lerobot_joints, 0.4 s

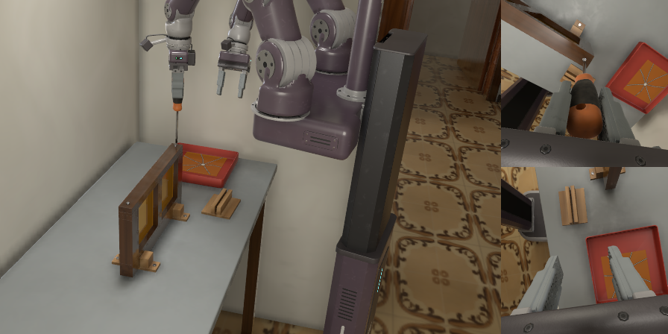R joints 27 40 19 100 30 41 25, 387 -272 313, -8 42 -91, 98 19 0, 57. L joints -30 31 24 83 0 41 -118, 441 -32 375, 0 0 -100, 53 -85 0, 33. Torso joints 938. Base. Camera -326 1354 928, 32 -84 -44, -92 -39 8
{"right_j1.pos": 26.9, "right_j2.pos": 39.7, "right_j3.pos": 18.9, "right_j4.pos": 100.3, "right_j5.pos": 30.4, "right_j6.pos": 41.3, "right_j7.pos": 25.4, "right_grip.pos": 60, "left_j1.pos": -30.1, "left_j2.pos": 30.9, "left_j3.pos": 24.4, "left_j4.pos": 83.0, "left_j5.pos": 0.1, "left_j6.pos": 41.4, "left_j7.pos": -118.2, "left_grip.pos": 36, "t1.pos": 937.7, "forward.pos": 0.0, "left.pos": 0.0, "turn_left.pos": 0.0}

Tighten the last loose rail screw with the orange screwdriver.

{"right_j1.pos": 26.9, "right_j2.pos": 39.2, "right_j3.pos": 20.2, "right_j4.pos": 99.4, "right_j5.pos": 30.4, "right_j6.pos": 41.3, "right_j7.pos": 25.4, "right_grip.pos": 60, "left_j1.pos": -30.2, "left_j2.pos": 31.7, "left_j3.pos": 23.3, "left_j4.pos": 83.7, "left_j5.pos": -0.3, "left_j6.pos": 41.3, "left_j7.pos": -62.5, "left_grip.pos": 0, "t1.pos": 939.2, "forward.pos": 0.1, "left.pos": -0.1, "turn_left.pos": 0.0}
